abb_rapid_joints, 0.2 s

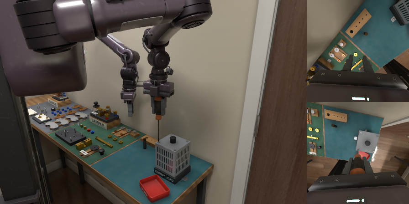R joints 98 4 -110 97 -70 6 139, 399 45 296, 0 0 -100, 69 -72 0, 29. L joints 88 70 -123 116 -58 -16 -70, 346 311 190, 0 0 -100, -38 -93 0, 30. Torso joints 939. Base. Camera 116 -721 647, 30 88 -36, 94 -33 -1
T_ROB_R: MoveAbsJ [98.1,3.9,-109.6,96.7,-70.2,5.7,138.6], vmax, fine, tool0;
T_ROB_R: g_MoveTo 28.8;
T_ROB_L: MoveAbsJ [87.6,69.6,-122.7,116.0,-58.4,-15.5,-70.0], vmax, fine, tool0;
T_ROB_L: g_MoveTo 29.8;
Set_torso [938.9];
Set_base [0.0,0.0,0.0];

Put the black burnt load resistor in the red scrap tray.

T_ROB_R: MoveAbsJ [98.6,3.7,-109.5,97.1,-70.2,5.8,137.0], vmax, fine, tool0;
T_ROB_R: g_MoveTo 0.3;
T_ROB_L: MoveAbsJ [82.7,60.8,-123.7,108.9,-52.3,-16.1,-80.3], vmax, fine, tool0;
